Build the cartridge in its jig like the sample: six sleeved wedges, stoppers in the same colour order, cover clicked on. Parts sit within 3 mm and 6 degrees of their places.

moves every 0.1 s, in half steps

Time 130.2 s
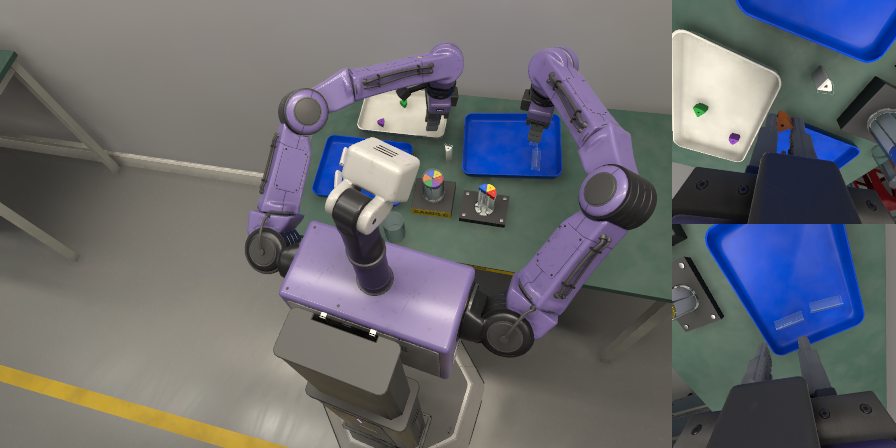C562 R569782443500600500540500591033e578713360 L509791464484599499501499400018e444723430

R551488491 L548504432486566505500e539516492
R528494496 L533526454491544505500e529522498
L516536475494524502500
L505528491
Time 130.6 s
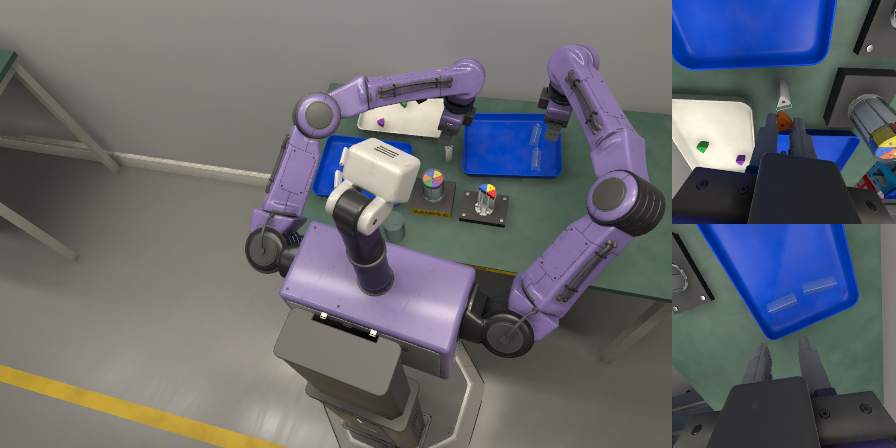C562 R578780442500600500540500591033e580714358 L517793453480598498465491407018e449726429

hold
R499500498
hold
hold
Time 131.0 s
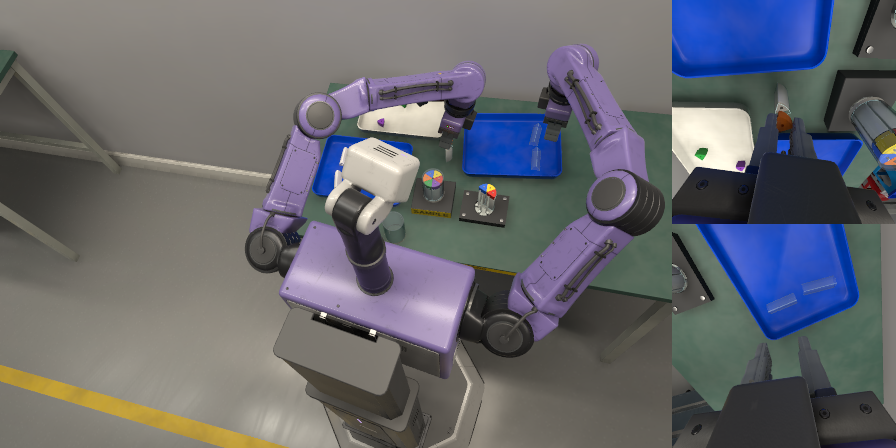C562 R578780442500600500541500591033e580714358 L518795452480598498463490408018e450727430

L501504502500506500500
L501510502503512500500
L501512502
L501512502
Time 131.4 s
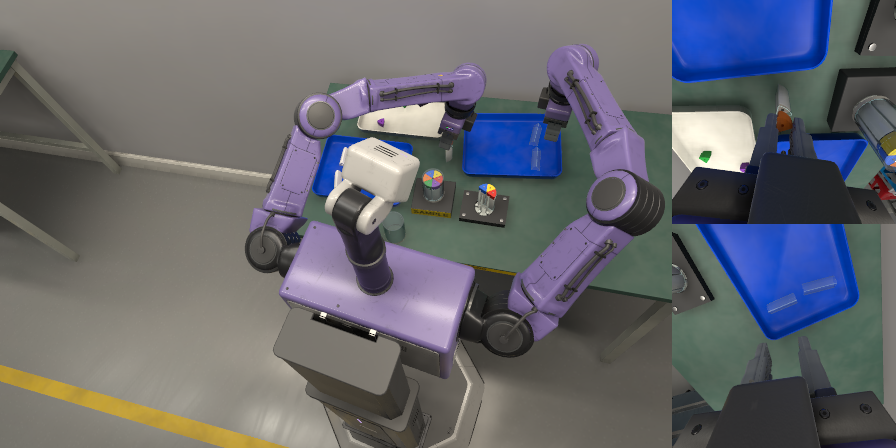C562 R578780442500600500541500591033e580714358 L518797452480598500459491409018e450727430

L504508502500502500500
L506506501499502498500
L503506500500502487500
L500506500502500476500
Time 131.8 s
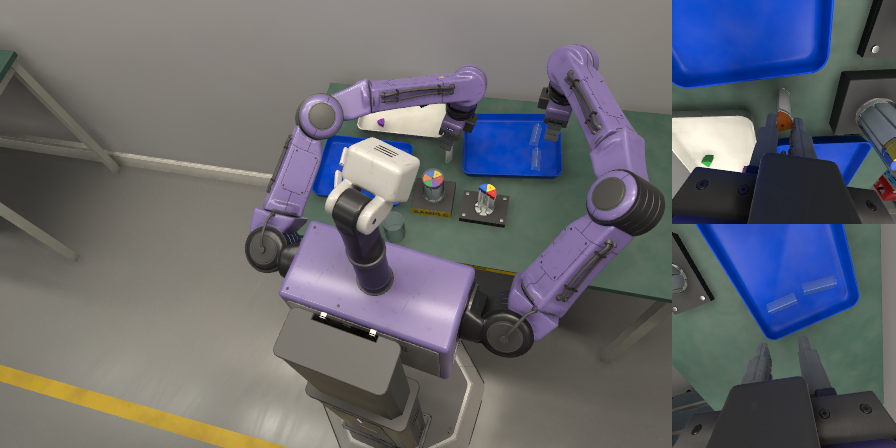C562 R578780442500600500541500591033e580714358 L519798453481598500457492410018e450728430

L497508500503500468500
L497510500503500468500
L499516498500500477500
L500522500
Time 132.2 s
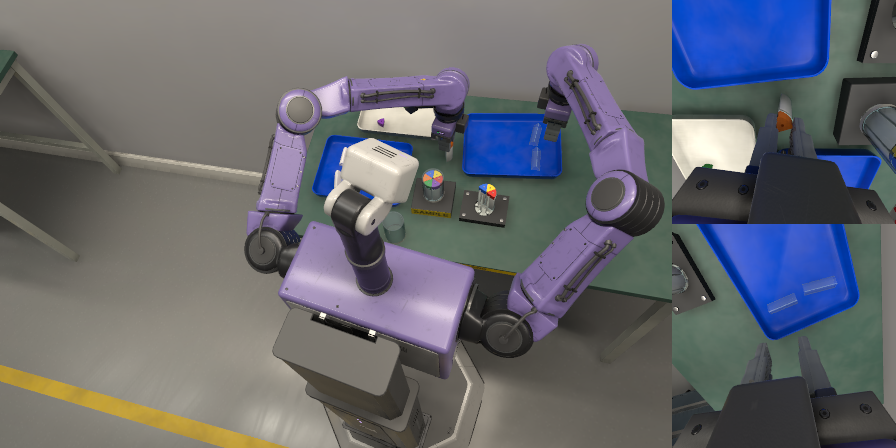C562 R578780441500600500541500591033e580714358 L518799453499600501457501410018e439726434

L500522500
L500522500
hold
hold
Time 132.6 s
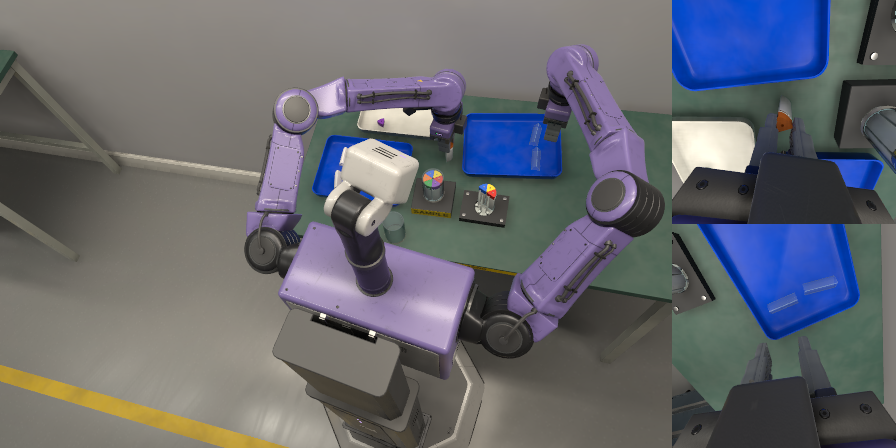C562 R578780441500600500541500591033e580714358 L518799452501600501457502410018e438727434

R526496505 L500488500498502501500e497498500
R549492508 L502458496498508501500e496488495
R570488509 L508426484500532500500e495480491
R568486506 L514406466500560500500e501478489
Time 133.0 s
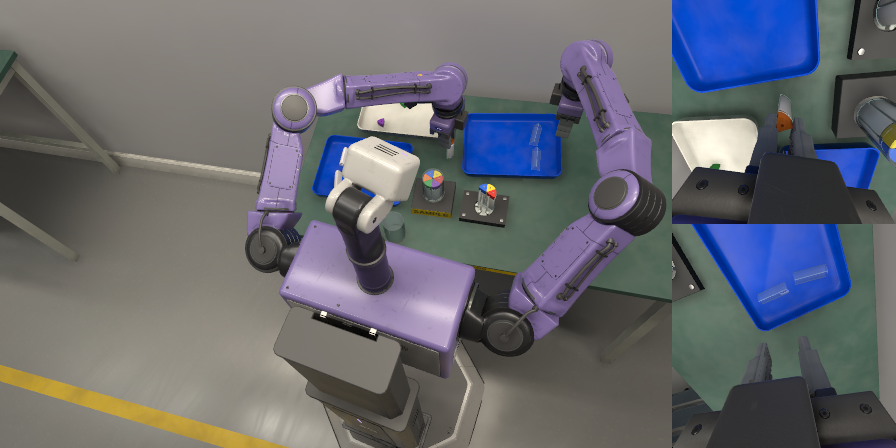C562 R586779443500600500541500591033e581715359 L519792451501600501448501415018e437725434

R548488500 L521414448501586502500e507488492
R524494502 L526428442500602503500e516498495
L528444438498610501500e519506498
R501500502 L528450438498614501500e522510498
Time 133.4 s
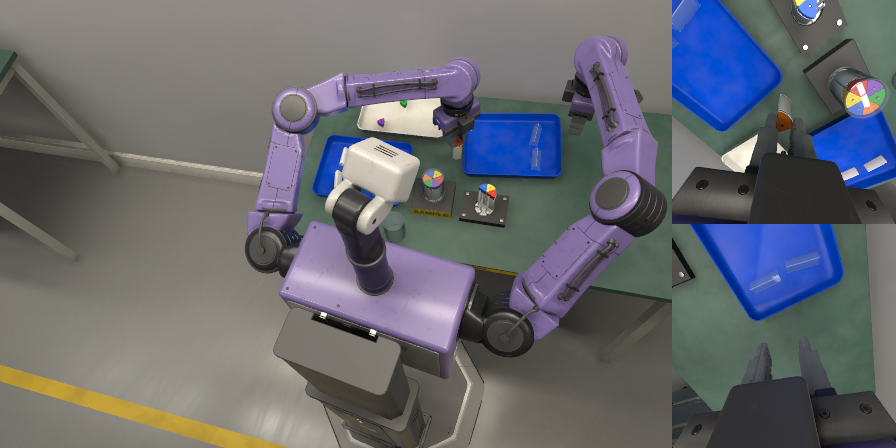C562 R590778443500600500541500591033e582717359 L523780441500600500409501458018e439724432

L527456436499616498500e523514500
L528462435499616498500e528518501
L530470434499618498500e531522501
L530478434498618501500e534526499
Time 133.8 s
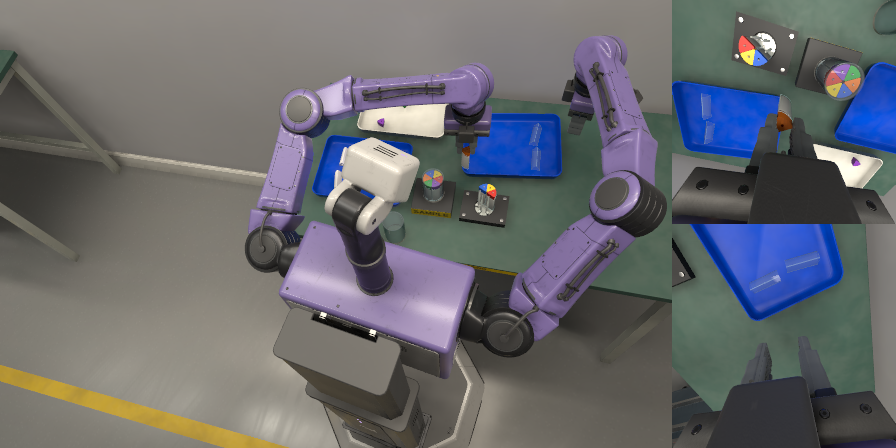C562 R590777443500600500541500591033e582717359 L528773430501600500403501526018e443727432

L528484435500618500500e537530499
L528490435499616498500e539534498
L527494436499612498500e539536498
L523498442499604498500e540538497
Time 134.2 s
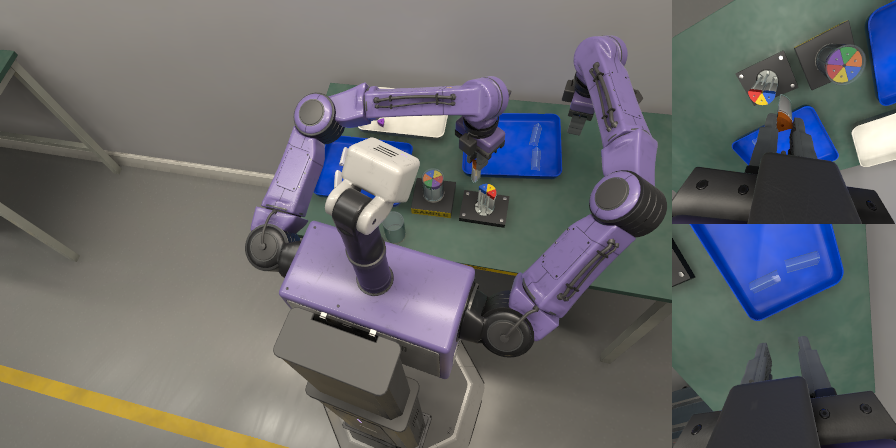C562 R590778443500600500541500591033e582717359 L533772420500600499441501581018e450732432

L520508454499584498500
L514518466499560498500
L508516481500534500500
hold
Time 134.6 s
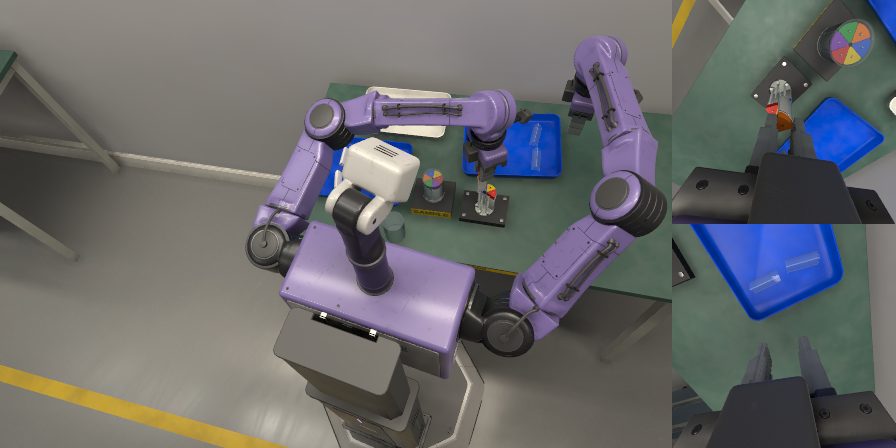C562 R590778443500600500541500591033e582717359 L535774414500600499472501596018e455738432

L500502497500504500500
hold
hold
L498506501501502502500
L498512504
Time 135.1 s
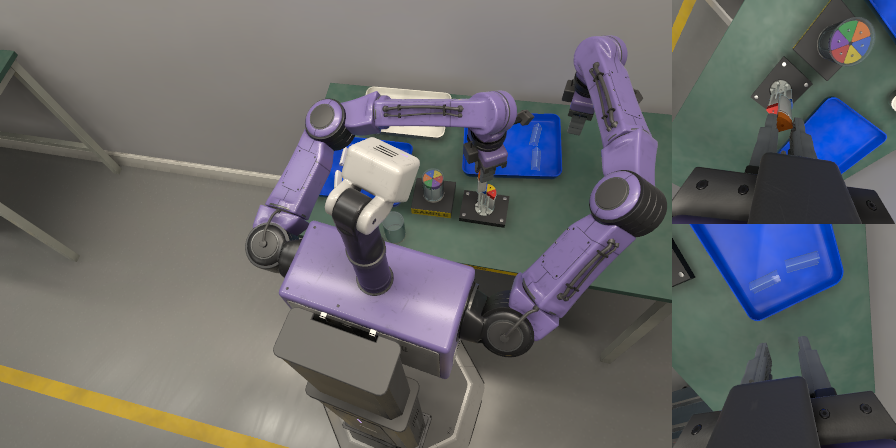C562 R590778443500600500541500591033e582717359 L535774414500600499473501596018e455738432

L497518502502502503500
L498518501
hold
L500506500
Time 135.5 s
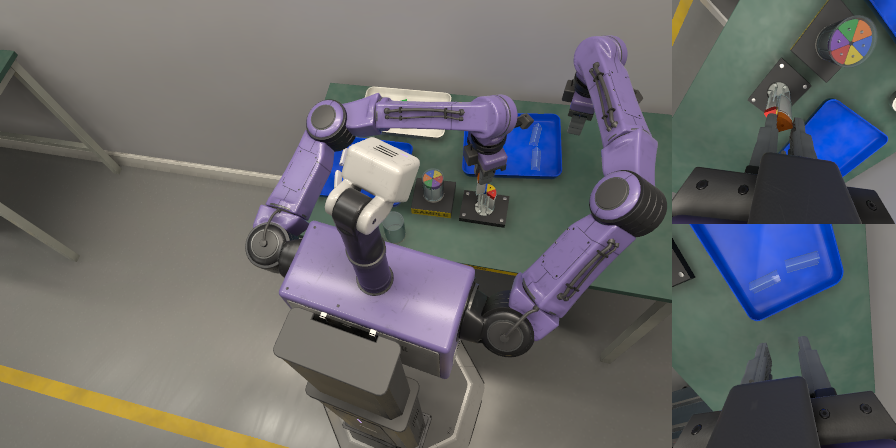C562 R590778443500600500541500591033e582717359 L535777414499600500474500596018e455739432

L500502500
hold
hold
L500516500
L502534499
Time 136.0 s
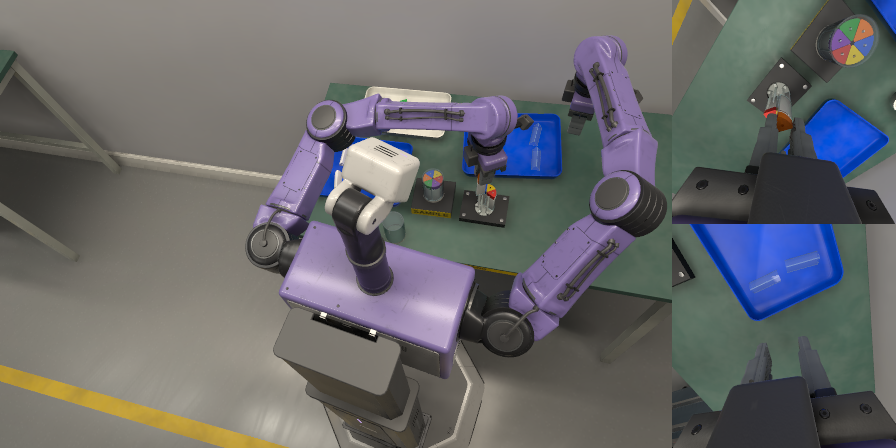C562 R590778443500600500541500591033e582717359 L535778414499600500474500596018e455739432

L500554500
L500562500e499544511
L500558500
L500546500
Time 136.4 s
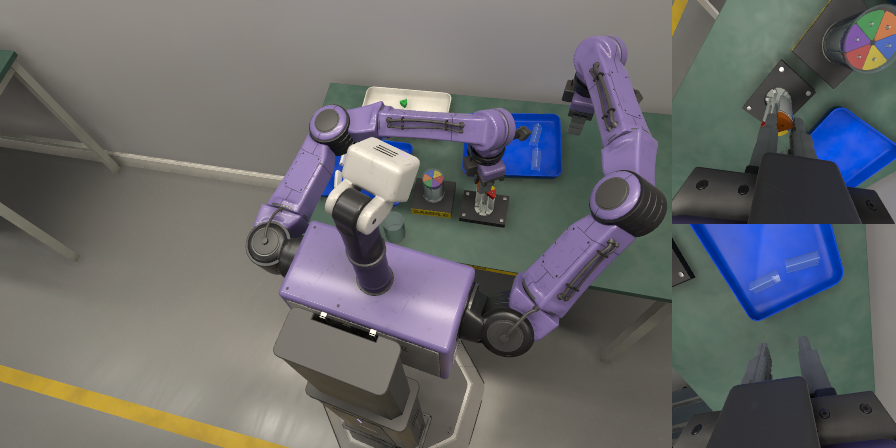C562 R590778443500600500541500591033e582717359 L535788414499600500474500596018e455746434

L500528500
hold
hold
hold
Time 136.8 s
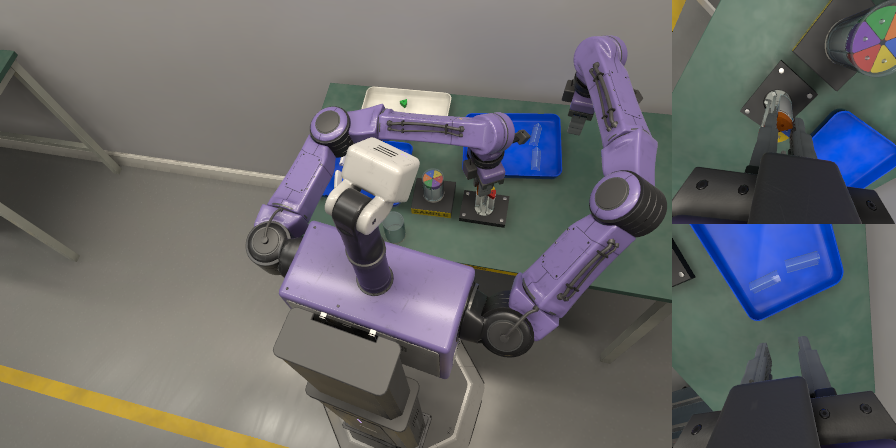C562 R590778443500600500541500591033e582717359 L535791414499600500474500596018e455748434

L500502500498500501516
hold
hold
hold
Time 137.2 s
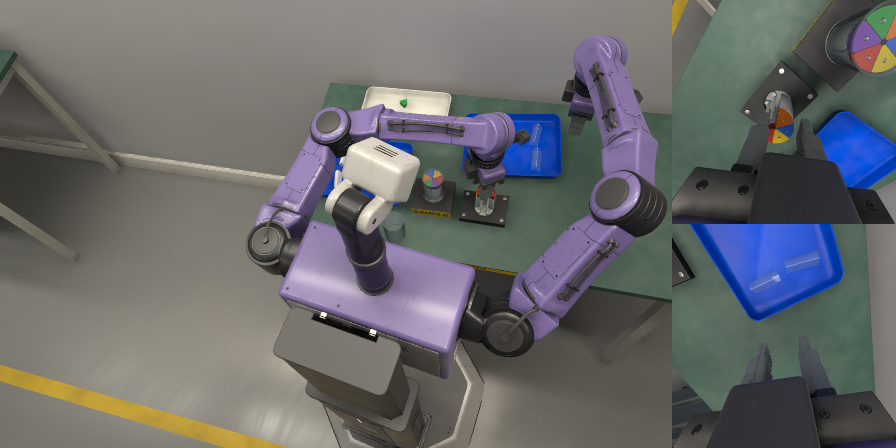C562 R590778443500600500541500591033e582717359 L535791414498600499474501596034e455748434

L500490500
L500478500
L500464500
L500458500
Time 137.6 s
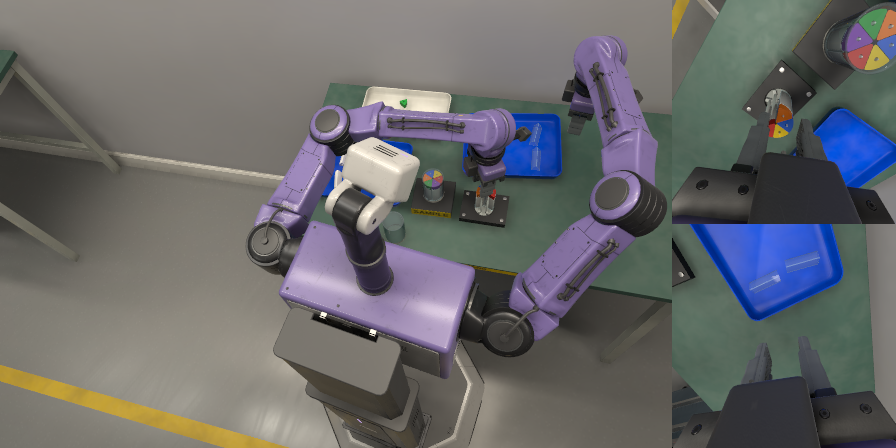C562 R590778443500600500541500591033e582717359 L535787414498600499474500596034e455746434

L500462500
hold
hold
hold
hold
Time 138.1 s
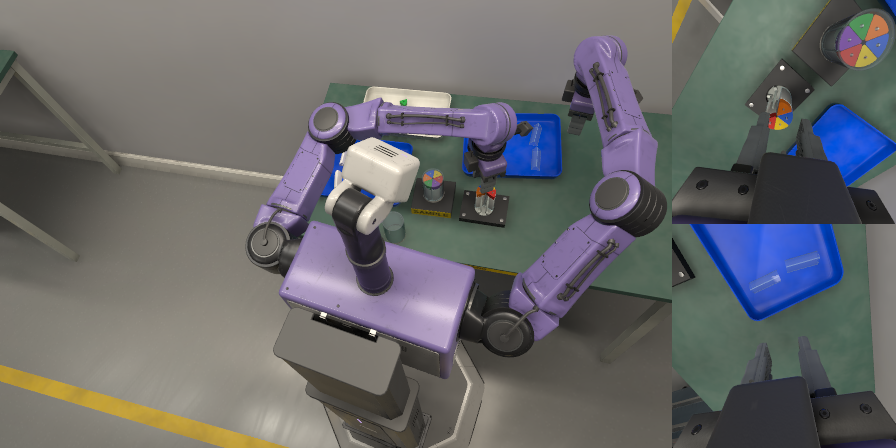C562 R590778443500600500541500591033e582717359 L535783414498600499474501596034e455743433

R496506501500486500496 L492490509499480496500e483498508
R490514503500470500500 L483482518497456492500e464490515
R484526505500448500500 L470476533493422488500e440480524
R475536507500430500500 L462476542489398486500e424474526
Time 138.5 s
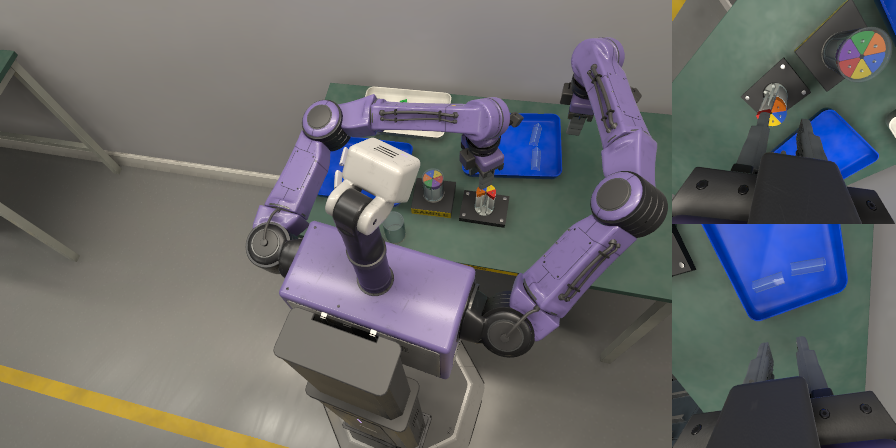C562 R589780443500600500527500596029e583718360 L533781417503600498454503589034e451741435

R473542508500418500500 L457476549483384485500e411472526
R471546508500410500500 L456476552479380486500e408472521
R471546508500408500500 L456474552475378487500e405474515
R471546508500408500500 L456476552470378488500e409478510
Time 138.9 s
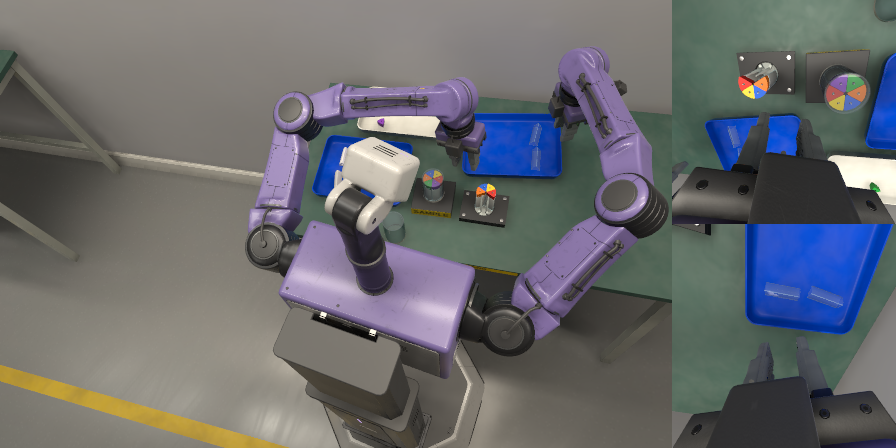C562 R584787445500600500477500597029e586723361 L526777425515599493409517538034e435737439

R471546508500408500500 L456478552467380490500e410480504
R471546508500408500500 L456480552463380491500e412484500
R471546508501408502500 L456482552459382493500e415488498
R472546506501408502500 L455486550455382494500e418492495
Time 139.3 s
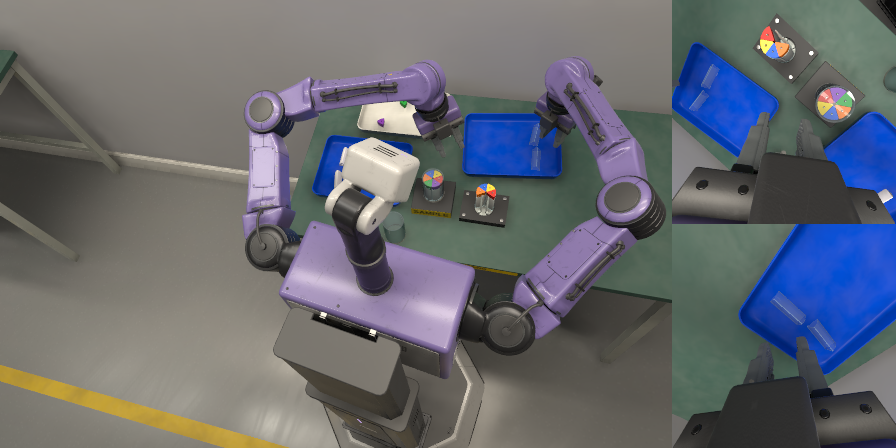C562 R579795446500600499430500571029e588729363 L518774434528595488409523465034e420734439

R473548508501410502500 L455488550450384498500e423494492
R475550507502416499500 L455490550446386499500e425496488
R479548506502436499500 L456492552443388499500e429500487
R485542504500458500500 L455496553440390501500e431504486
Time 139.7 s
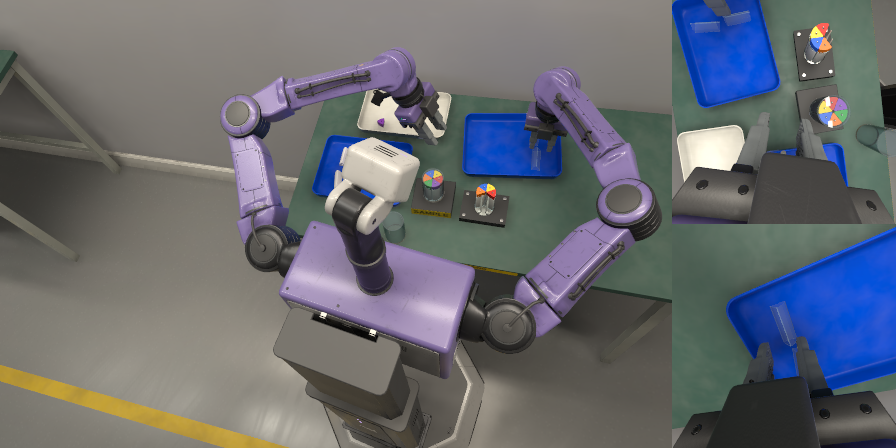C562 R575803447500600500404500529029e589736365 L511772443540590483453504412034e407733438

R493528501500478500500 L455498553436392502500
L455502553432394504500
L456502552428396505500
L455504550426398506500
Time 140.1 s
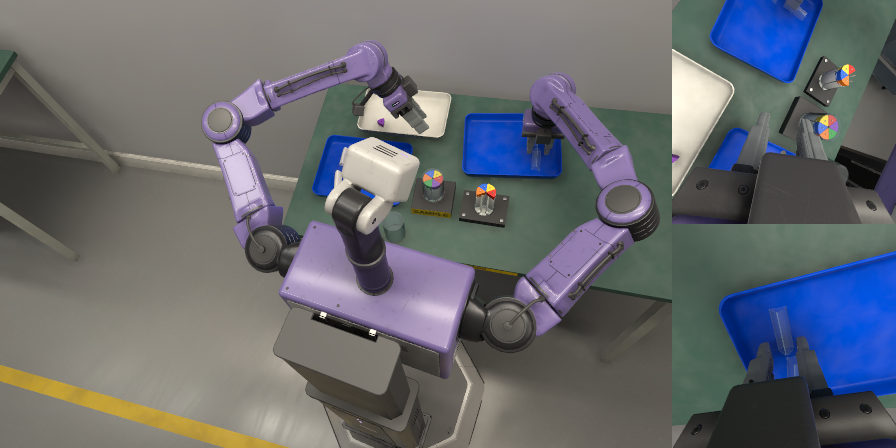C562 R574807447500600500402500520029e590737366 L504772451550584479507472404034e396734435

R500500500 L455504550422402507500e453514486
L455504550421406509500e460516488
L462504545428420508500
L470502536442436507500
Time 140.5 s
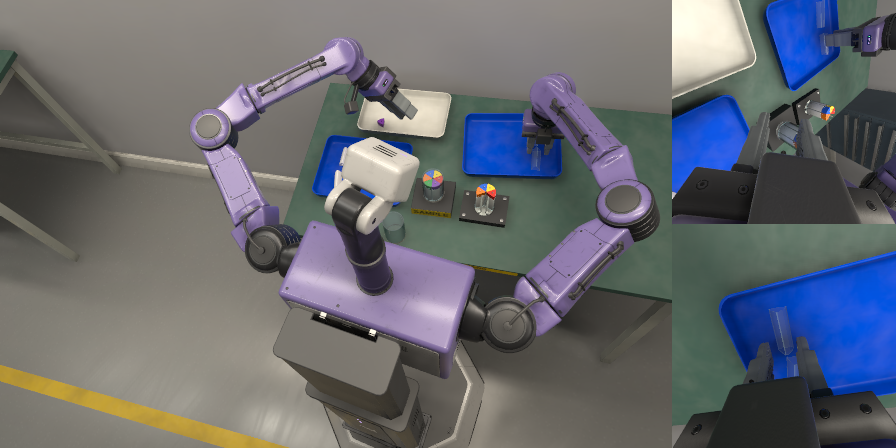C562 R574807447500600500402500520029e590737366 L496772460562574474558434451034e389736433

L482502522462462504500
hold
hold
hold
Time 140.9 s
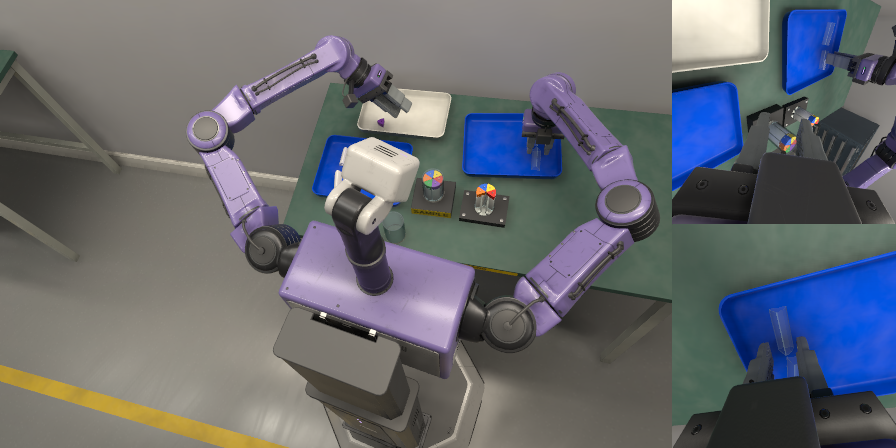C562 R574807447500600500402500520029e590737366 L493773463565571473565429473034e387736432

hold
R500516500
R501530502
R501540502
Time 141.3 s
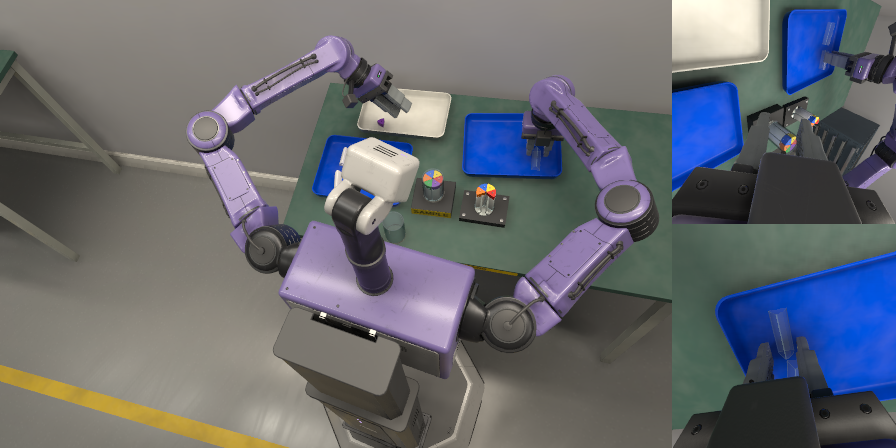C562 R574810447500600500402500520029e590738366 L493773463565571472565429473034e387736432

R501536502
R500524500
hold
hold
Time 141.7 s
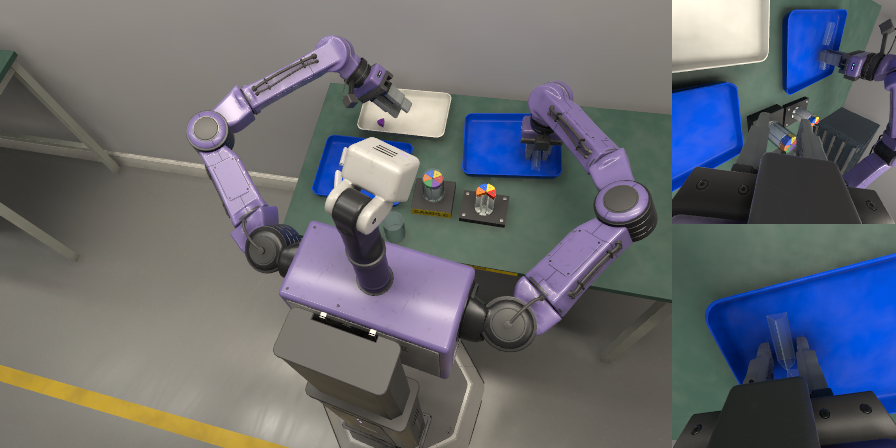C562 R574814448500600500402500520029e590740367 L493773463565571472565429473034e387736432

hold
R500500500500500500487
hold
hold
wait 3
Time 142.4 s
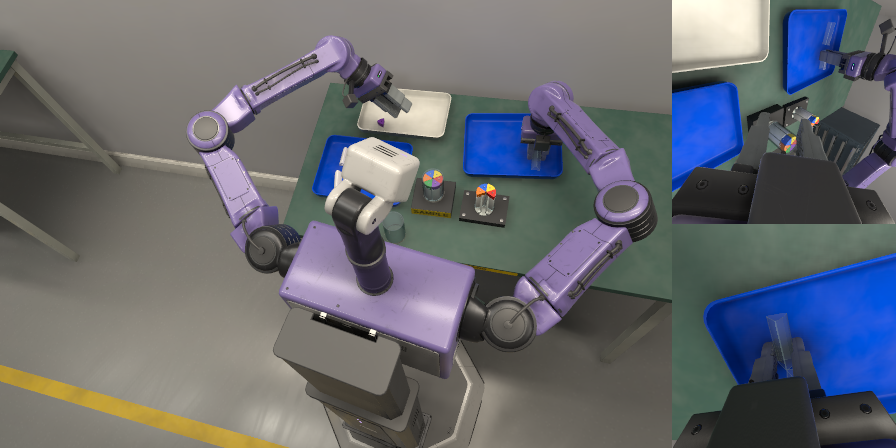C562 R574814448500600500402500520021e590740367 L493773463565571472565429473034e387736432

R498472501
R493446501500504503500e499484493
R471426502504526512500
R447426503506550524500
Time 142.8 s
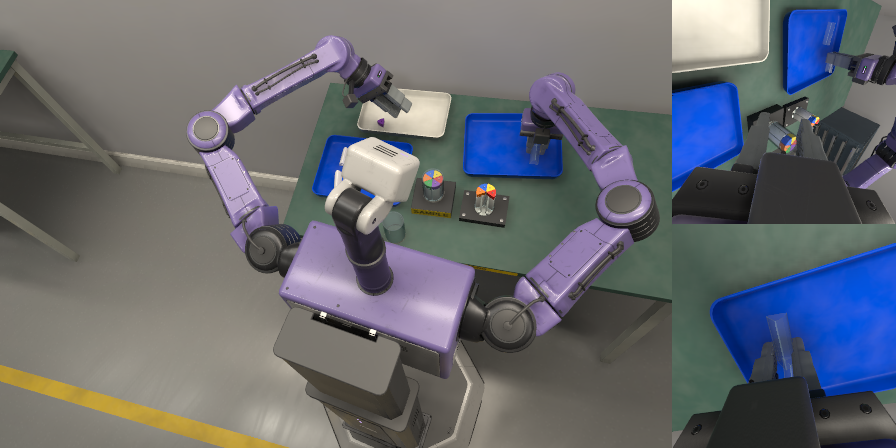C562 R572805448497600501404496528021e590738366 L493773463565571472565429473034e387736432

R421442506506572534500
R408456508503584540500
R402466508499590544500
R401470509494592548500e505488486
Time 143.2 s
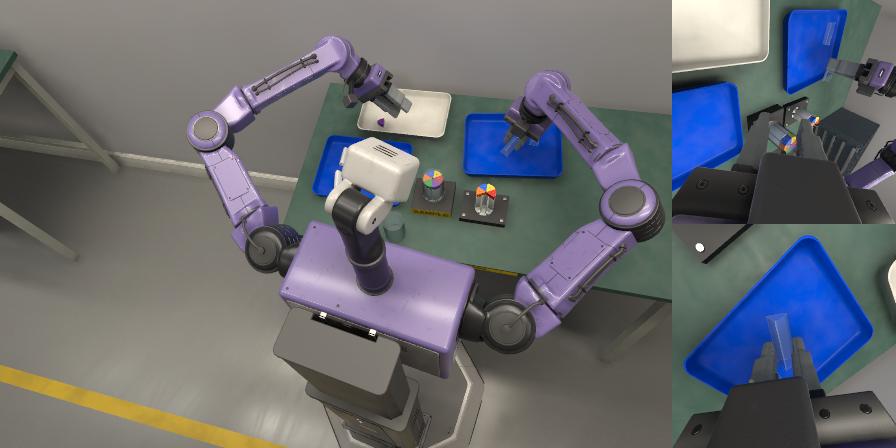C562 R556798449477597510431476569021e590733364 L493773463565571472565429473034e387736432

R399470507488590550500
R399470507483588553500
R401468506479584554500
R402468508473582556500 L502498499
